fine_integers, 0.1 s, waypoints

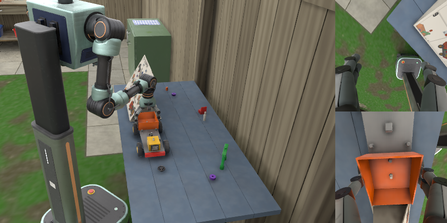R 316 -233 891, 0 1 -100, -76 65 1, 105, tips 0 -62 146, 12 60 147, -12 60 147. L 514 336 990, 0 0 -100, 0 -100 0, 126, tips 0 75 145, 12 -74 147, -12 -74 147. Base. Camera -762 -1141 1778, 70 50 -51, 60 -80 4
31574,-23271,89078,-13100,28481,176,10503,0,-6248,14603,1151,5971,14706,-1152,5960,14690,51443,33554,98966,-31413,16,19,12610,0,7514,14544,1151,-7408,14653,-1151,-7408,14653,0,0,0

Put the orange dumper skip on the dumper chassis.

31524,-23273,88920,-13106,28495,204,9112,0,-6063,14597,1152,5857,14704,-1151,5846,14687,51454,33486,98972,-31407,17,7,12610,0,7515,14544,1151,-7410,14652,-1152,-7410,14652,12,13,1
